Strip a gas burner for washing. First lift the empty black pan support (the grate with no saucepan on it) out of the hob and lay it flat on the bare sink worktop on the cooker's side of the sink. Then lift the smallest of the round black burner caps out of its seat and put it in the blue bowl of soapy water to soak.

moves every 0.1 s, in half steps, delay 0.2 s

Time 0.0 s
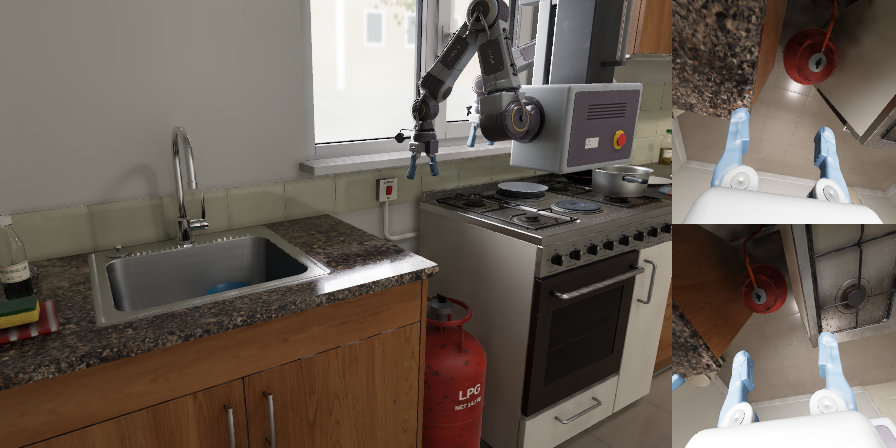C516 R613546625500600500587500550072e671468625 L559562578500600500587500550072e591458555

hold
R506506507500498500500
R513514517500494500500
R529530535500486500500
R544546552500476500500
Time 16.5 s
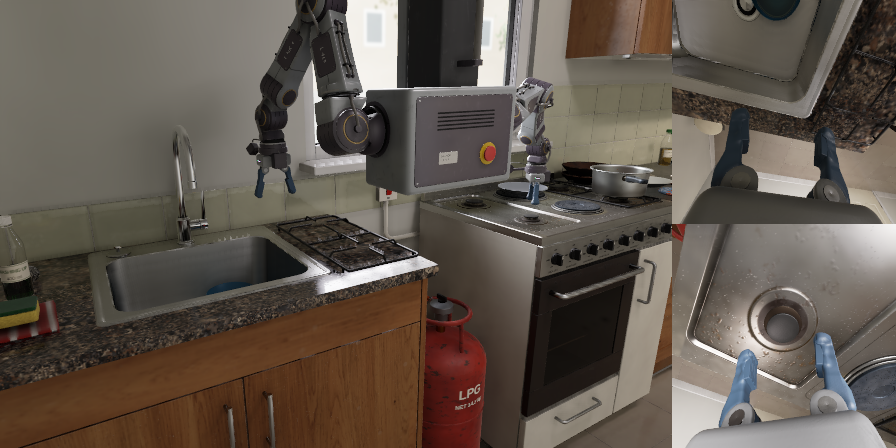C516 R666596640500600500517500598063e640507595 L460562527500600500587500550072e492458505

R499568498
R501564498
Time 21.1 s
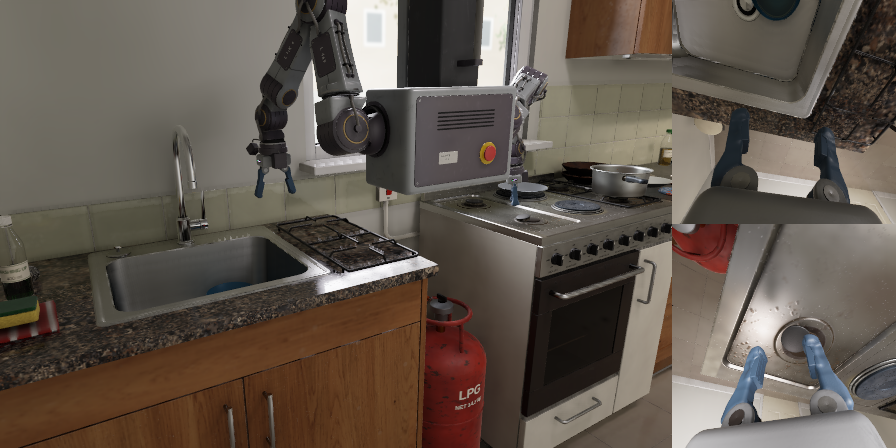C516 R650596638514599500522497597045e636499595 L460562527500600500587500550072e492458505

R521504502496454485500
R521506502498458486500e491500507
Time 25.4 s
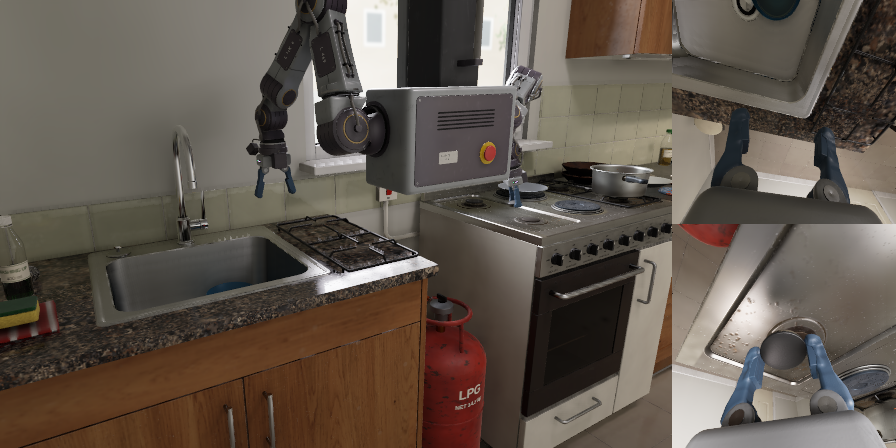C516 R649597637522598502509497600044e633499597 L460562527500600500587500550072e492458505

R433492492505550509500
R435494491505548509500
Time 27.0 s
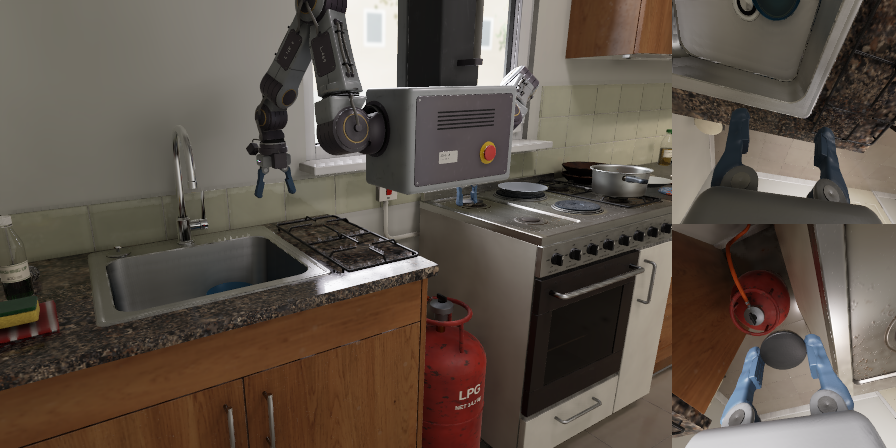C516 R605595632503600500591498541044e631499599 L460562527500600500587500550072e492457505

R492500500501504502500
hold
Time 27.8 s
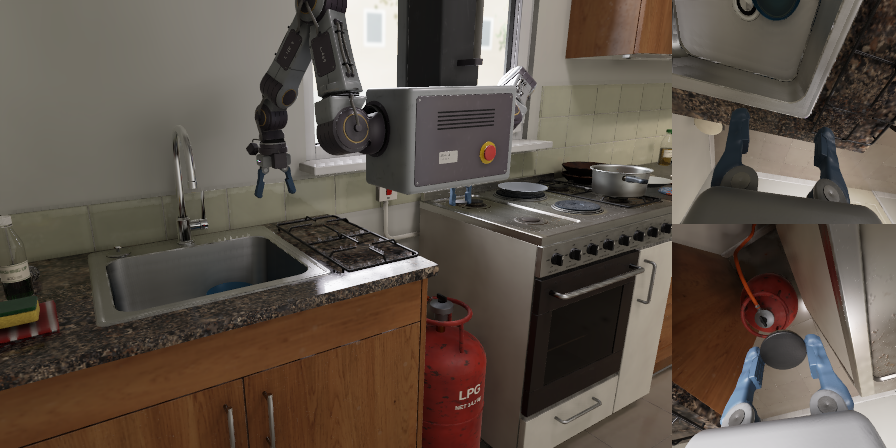C516 R601595631500600500594500535044e629499600 L460562527500600500587500550072e492457505

B507531543
B508538552
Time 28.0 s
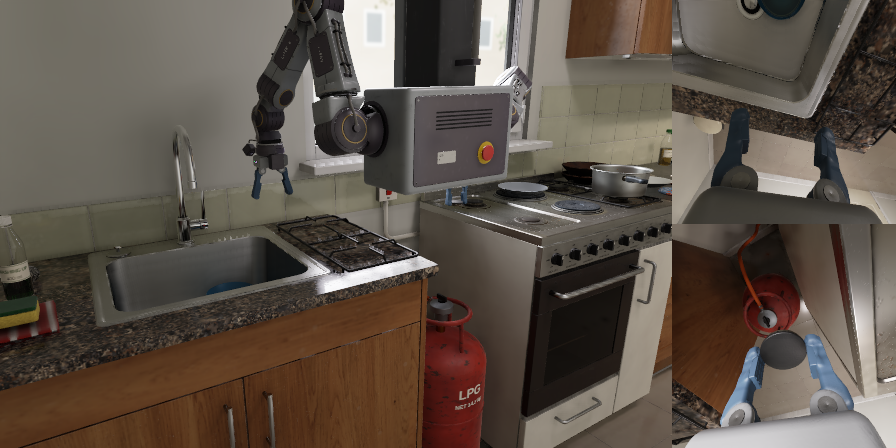C516 R595595632500600500593500537044e624499601 L458562524500600500585500552072e490457503

B509545561
B509550568
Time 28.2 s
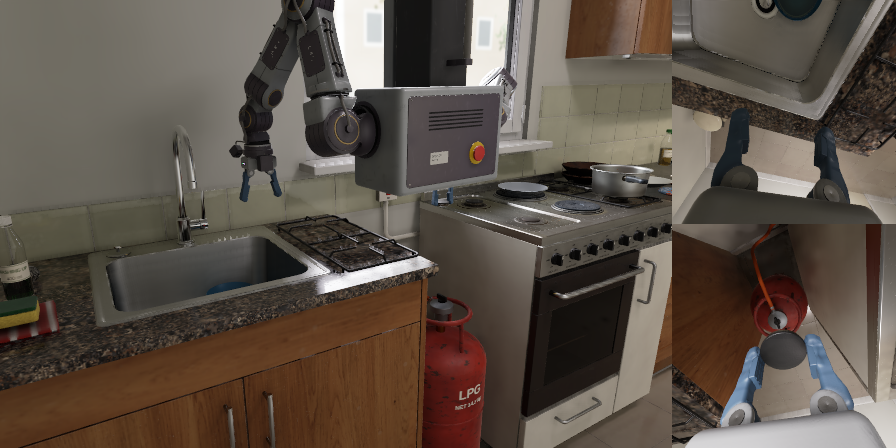C516 R582595632501600500591500542044e613499603 L451562516500600500582500557072e484457497

B510554575
B511557579
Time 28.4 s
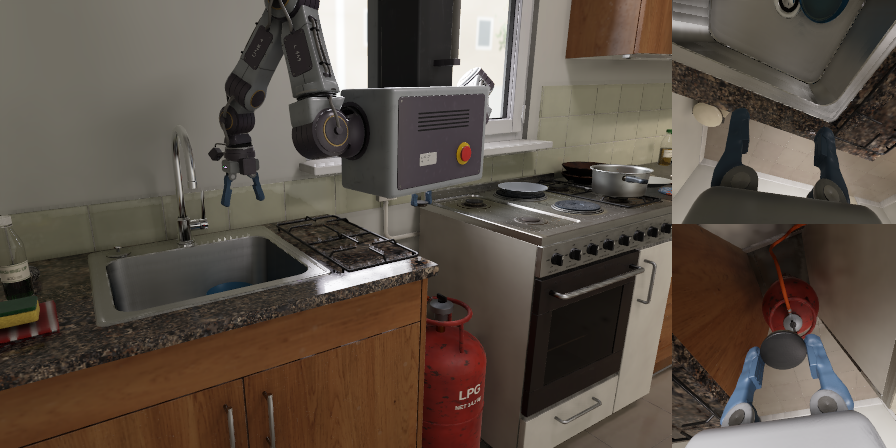C516 R563595631500600500587500550044e596499605 L442562505500600500577500564072e477457488

B511560582
B510561584
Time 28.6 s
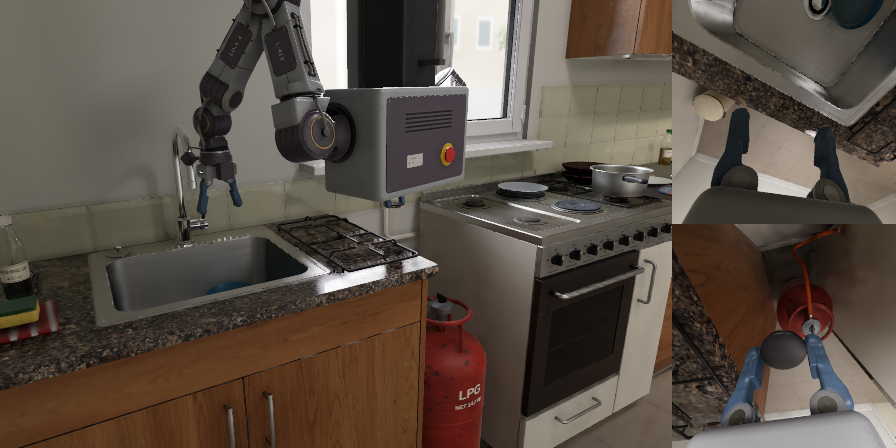C516 R539595627501600500581500559044e575499605 L432562489500600500570500572072e469457476

B510561584
B510559582
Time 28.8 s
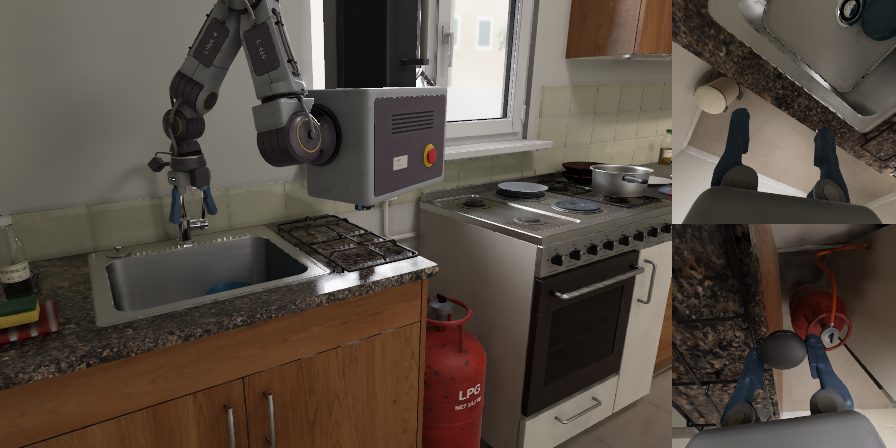C516 R513595621501600500573500568044e551499602 L423562470500600500561500579072e461457462

B511557578
B510553573
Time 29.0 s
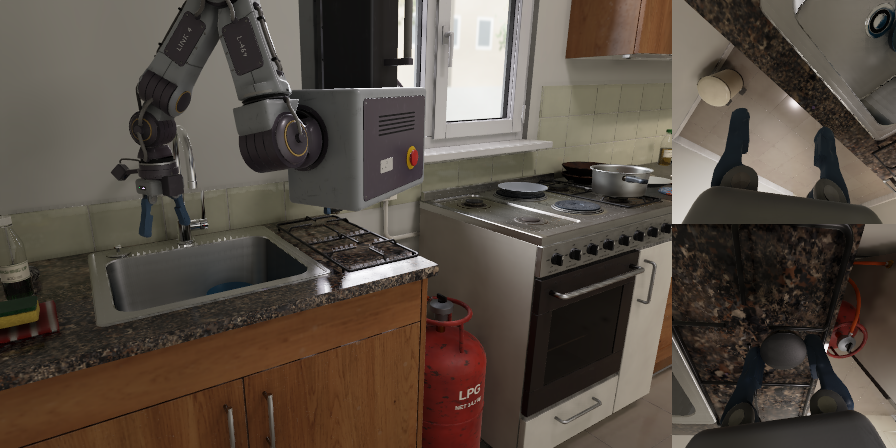C516 R488595610501600500565500576044e528499597 L417562450500600500551500586072e456457447

B509549567
B508543559
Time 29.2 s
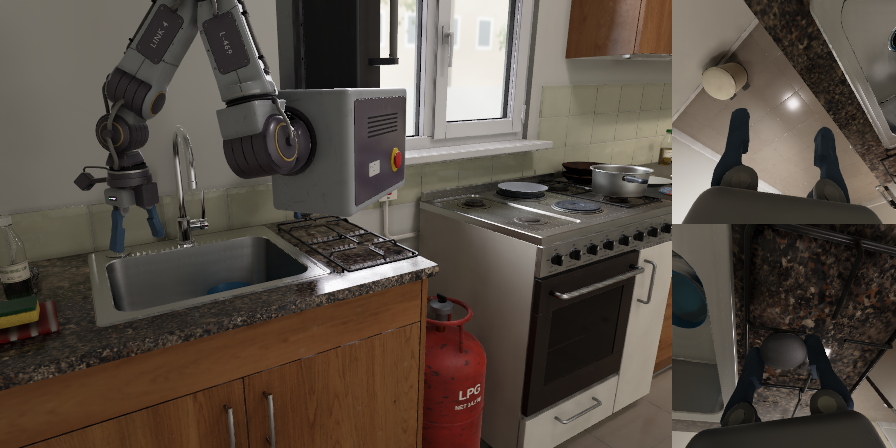C516 R465595598501600500555500583044e506499589 L413562431500600500540500591072e452457432

B508536551
B506529541
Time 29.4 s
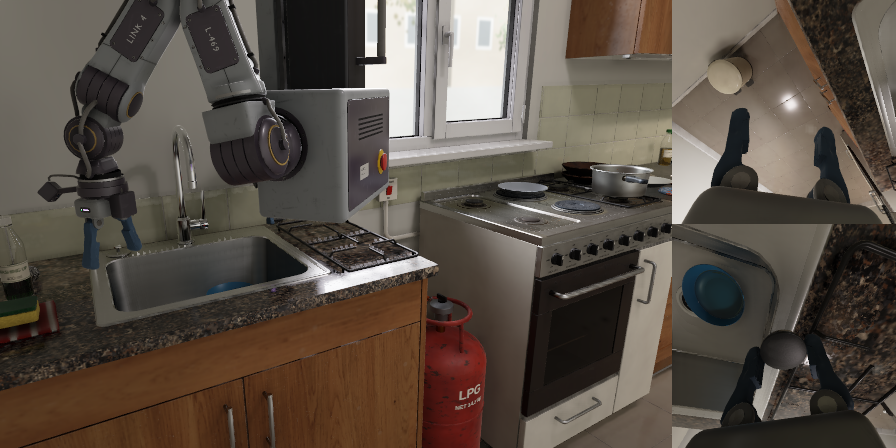C516 R447595585501600500547500588044e489499580 L412561413500600500531500595072e450457418

B505522530
B503514519
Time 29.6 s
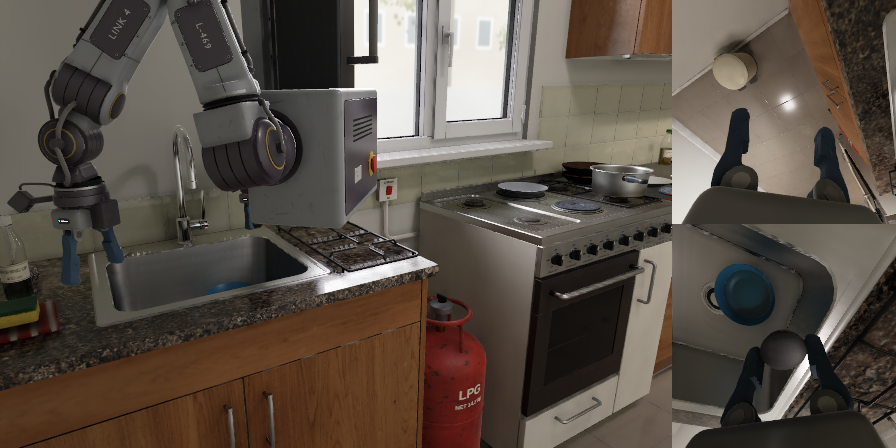C516 R434595574501600500540500592044e476499572 L412561400500600500524500597072e450457408

hold
hold
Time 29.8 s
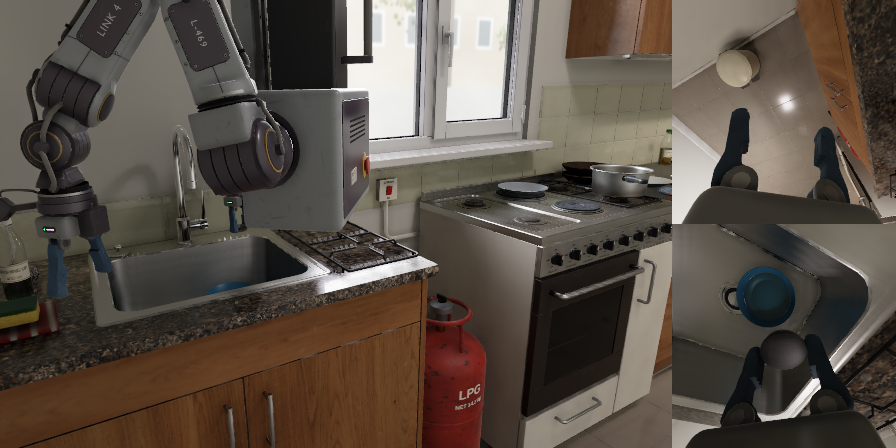C516 R426595566500600500535500594044e468499567 L412561392500600500519500598072e450457401

hold
R500518500 B500501501
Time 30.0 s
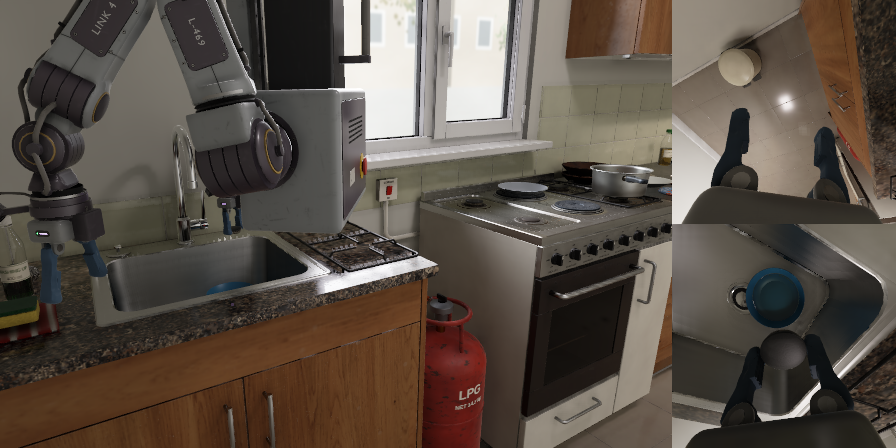C516 R423595564500600500534500594044e466499565 L412561389500600500518500598072e450457399

R499540498
R497576497
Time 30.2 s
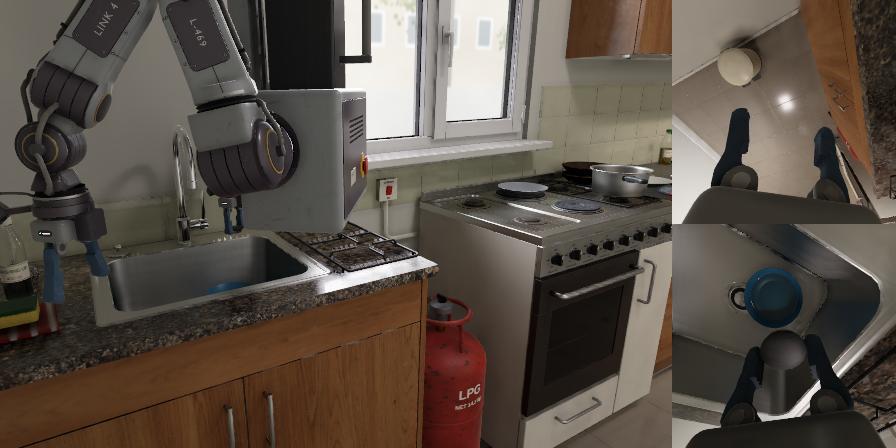C516 R424595565500600500534500594044e466499566 L413562390500600500518500598072e450457400

R493602498
R483624492
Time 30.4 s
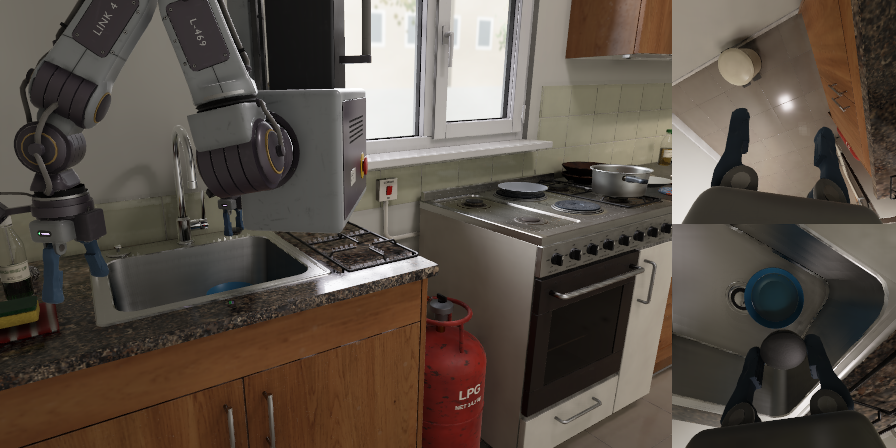C516 R424597564501600500534500594044e465500565 L413562389500600500518500598072e450457399

R477636486
R470630482
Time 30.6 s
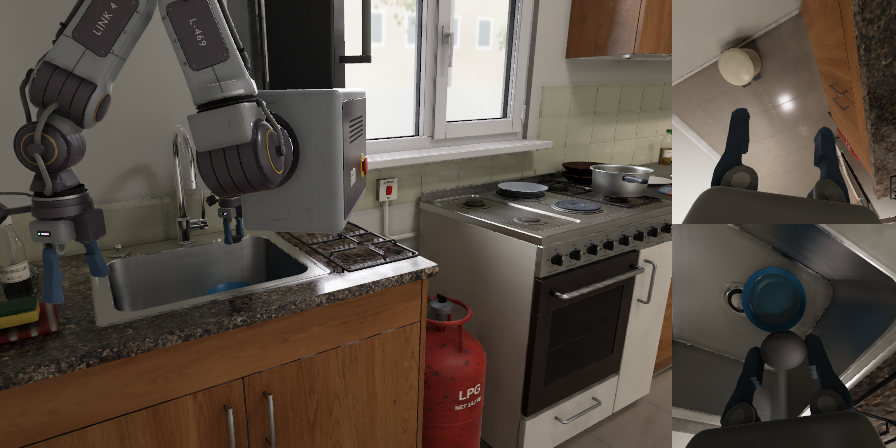C516 R423604564501600500534499594044e461504565 L413562389500600500518500598072e450457399

R469618480
R477590484
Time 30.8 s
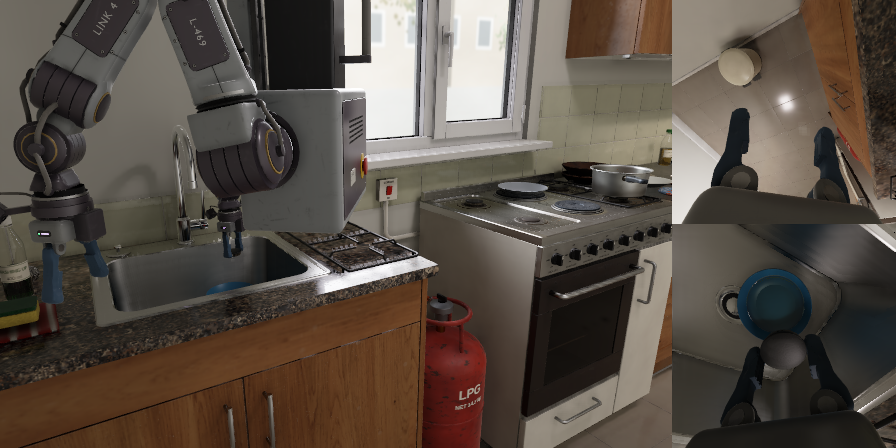C516 R422615563501600500534499594044e455510563 L413562389500600500517500598072e450457399

R486566487
R494540493
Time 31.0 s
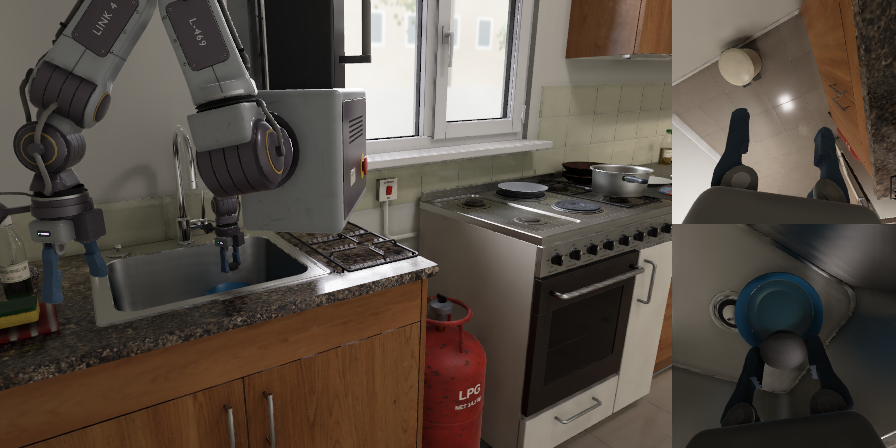C516 R419625562501600500534499594044e449518560 L413562389500600500517500598072e450457399

R497522497
R498510501
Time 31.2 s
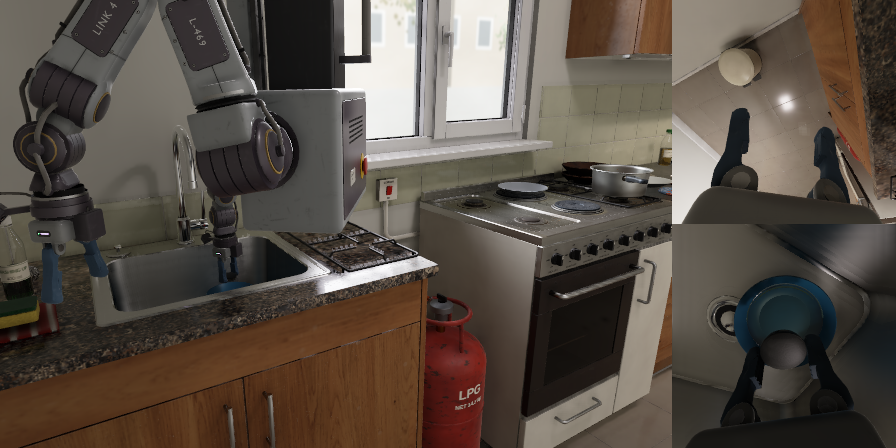C516 R418631560501600500534499594044e446523558 L413562389500600500517500598072e450457399

hold
hold
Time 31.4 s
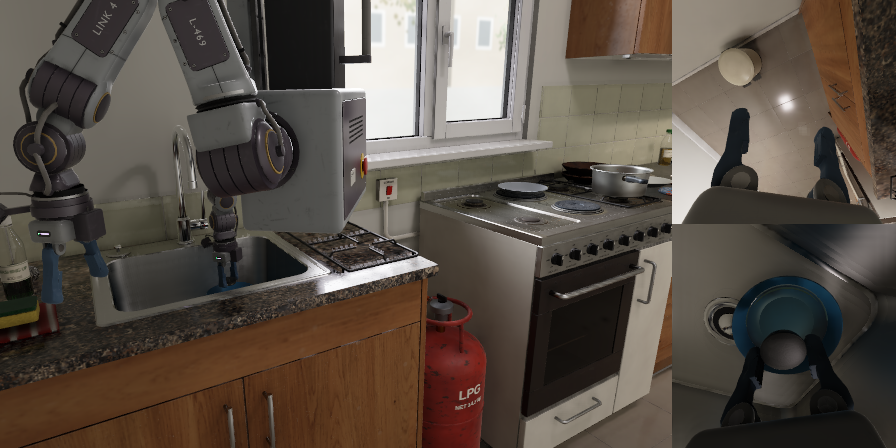C516 R417633560501600500534500594044e446525557 L413562389500600500518500598072e450457399

hold
R502518499
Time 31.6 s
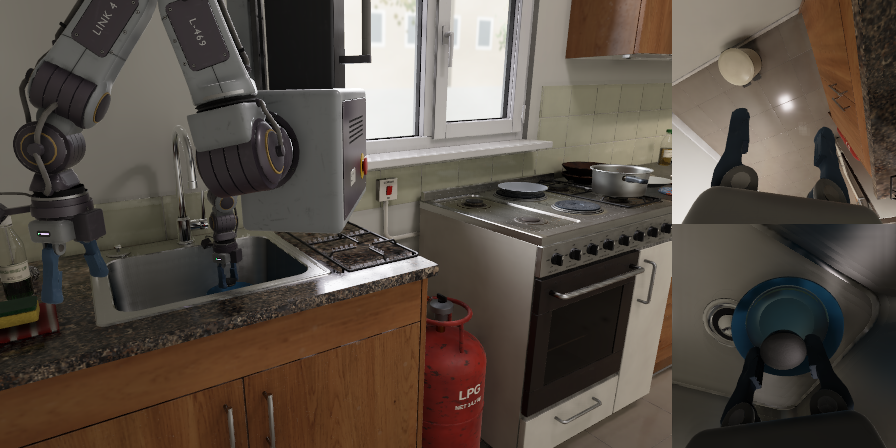C516 R417634560500600500534500594044e445525557 L413562389500600500518500598072e450457399

R504538501
R507566502500502500500
